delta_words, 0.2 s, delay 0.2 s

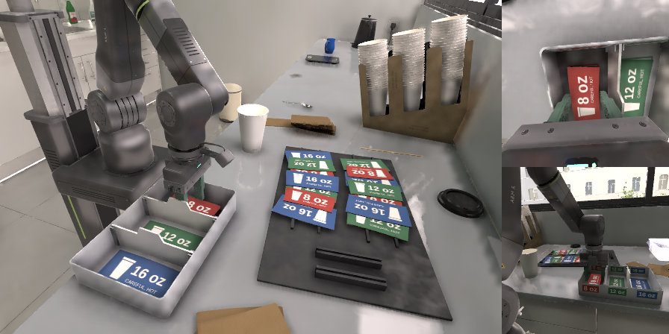R -114 422 486, 0 100 0, -34 0 -94, 56. Base. Camera 448, 2 55 83, 100 -4 0

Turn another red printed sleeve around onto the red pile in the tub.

R down 7 tipaway 0 open 4 B500500500
